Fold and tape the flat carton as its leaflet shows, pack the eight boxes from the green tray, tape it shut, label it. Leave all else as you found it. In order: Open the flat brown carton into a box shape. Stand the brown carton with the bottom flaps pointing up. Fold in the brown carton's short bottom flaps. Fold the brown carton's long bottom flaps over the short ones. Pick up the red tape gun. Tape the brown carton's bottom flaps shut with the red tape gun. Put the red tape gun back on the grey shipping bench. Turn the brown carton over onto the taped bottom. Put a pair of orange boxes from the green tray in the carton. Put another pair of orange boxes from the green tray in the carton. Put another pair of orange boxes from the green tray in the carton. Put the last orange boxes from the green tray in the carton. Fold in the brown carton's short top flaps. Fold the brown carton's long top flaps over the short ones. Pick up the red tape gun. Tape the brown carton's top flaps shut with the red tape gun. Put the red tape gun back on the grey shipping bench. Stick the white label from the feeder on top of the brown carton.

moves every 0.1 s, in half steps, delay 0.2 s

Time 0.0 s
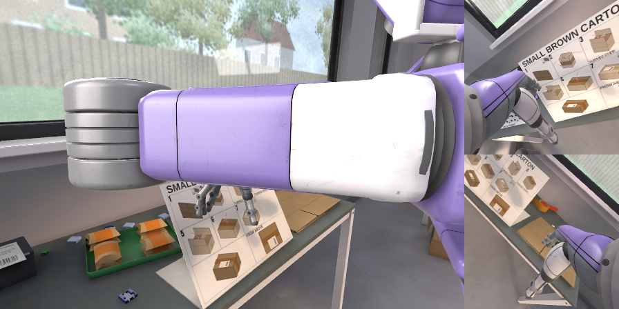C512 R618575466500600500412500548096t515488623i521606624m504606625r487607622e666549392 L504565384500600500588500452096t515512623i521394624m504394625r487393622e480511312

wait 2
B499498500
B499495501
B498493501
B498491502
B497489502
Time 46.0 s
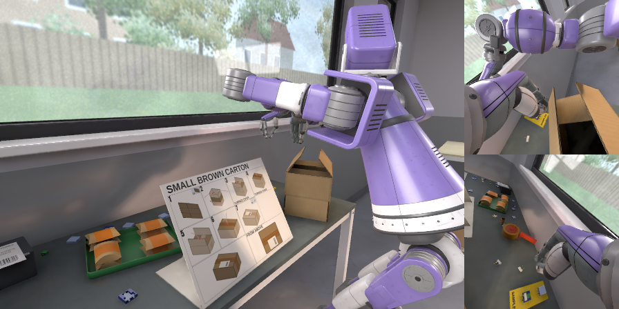C512 R549548568492599490401491493000t513536621i522550625m503550625r487551622e638538555 L581548535510598517492517402000t514458624i521449626m504451625r488449622e509493464

Rt505527486i498483491m501492495
Rt503517491i499489494m499494496 Lt500498499
Rt502508496i501493497m497496498
Rt503500499i505497499m500499499
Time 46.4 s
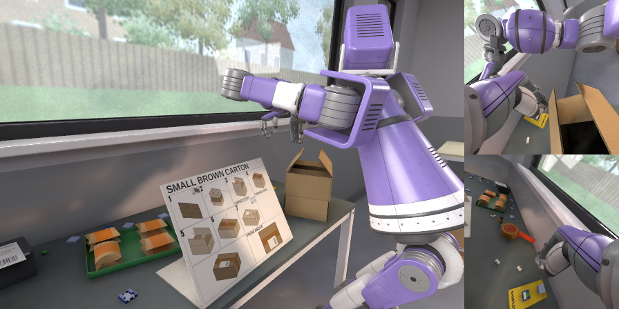C512 R550548568492599491401491494000t511544619i518548624m504549624r487551622e638538555 L581548535510598517491518402000t515458624i522449626m504450625r488449622e509493465

Rt502491502i505502501m500501501
Rt500490503i501504502m500502502
Rm500502501
Rt501501500i499498500m500499500
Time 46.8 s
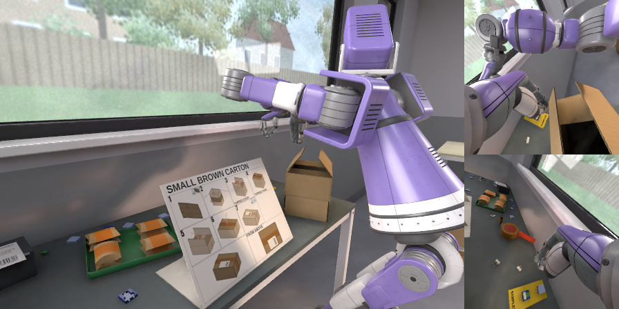C512 R549548568492599491401491494000t513538620i523550625m503550625r487551622e638538555 L581548535510598517491518402000t514458624i522449626m504450625r488449622e509493465

Rt503519492i498487494m501494496
Rt506533484i497479489m501489494
Rt505530484i497483490m501490494 Lt500505501i501492502m500497501
Rt506526485i498486491m502492495 Lt498525504i502466503m499478504r499488503
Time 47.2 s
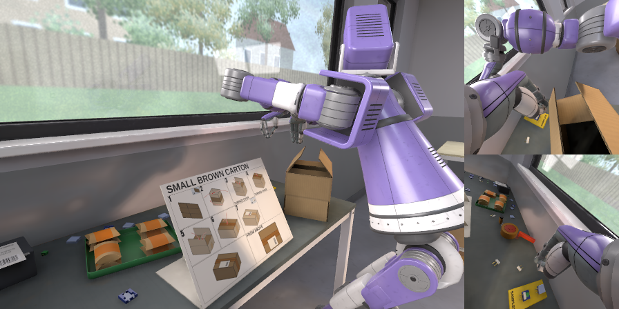C512 R549548568492599491401491494000t513543619i522544624m503548624r487551622e638538555 L581548535510598517491517402000t514458624i522449626m504450625r488449622e509493465

Rt506523485 Lt501556497i501439493m498443499r497460502
Rm502491495 Lt501562489i499434481m500430487r498441494
Rt506522485i502486492 Lt501551481i497456481m501445481r499436481
Rt506521486i503487493 Lt499528485i498482489m502474485r503458481
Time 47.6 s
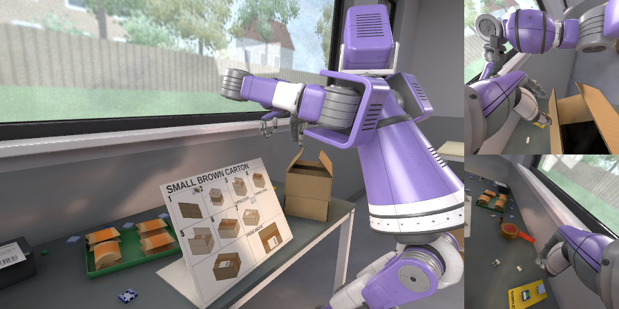C512 R549548568492599491401491494000t511546618i519544623m505551625r487551622e638538555 L581548535510598517491517402096t515506624i523392622m502399625r485412624e509493465

Rt506521486m502490495 Lt500513490i499493493
Ri504489494 Li500496496m500496496r502493495
Rt506520486i504489495 Li500497497r500498498
R504498501t505516488i503491495m502493496r500502500 L490502498500502500500t501501498
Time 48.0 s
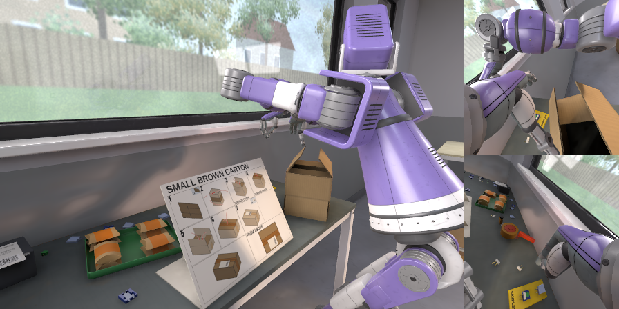C512 R549548568492599491401491494000t509546617i518543622m501550625r487551622e638538555 L581548535510598517491518402096t515535608i521371608m504372610r488370606e509493465

R516496502501502503500t503497499i506507504m501507501r498515502 L467508492499506502500
R530492505t501472505i506533507m501531504r499531502 L438514483499512504500
R542490507503504503500t500457505i506548505m501540502r498535500 L412518478497518503500
R548488509502506505500t502459504i503537501r502522499 L396520474497522503500e460492406
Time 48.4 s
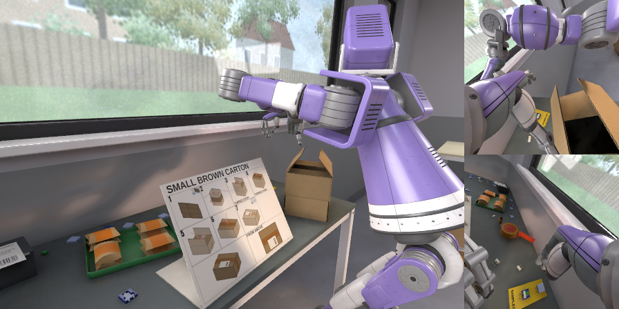C512 R553547569490599491401490494002t510540617i521554627m502560627r486565624e641539555 L574549533510598516487517402096t515536606i521370607m504370608r487370605e505494459

R550488508502506505500t501476501i500521499m502516497r502512498 L392522475497522503500e466488406
R552488509502504505500t502493501i500512498r502506499 L394520476498522506500
R554490509503504503500t502500501i499509498m501501499 L392522475496522505500
R552486511502504505500t503501501i499507498 L392520475496522505500
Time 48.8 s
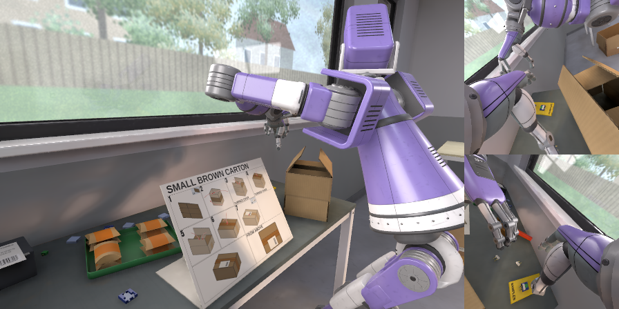C512 R563544570486599494401486498075t511500622i523587629m504592626r488590622e652539555 L552554528509599512471514405096t515536606i521370607m504370608r487369604e497493440

R550488510500504504500i499505498 L393522473496522505500
R550488508500504504500i499504498 L393526473498522506500
R550488508503506503500t501500501i500504498 L398530475498522506500
R550490510503506503500i500504498 L403536475496522505500
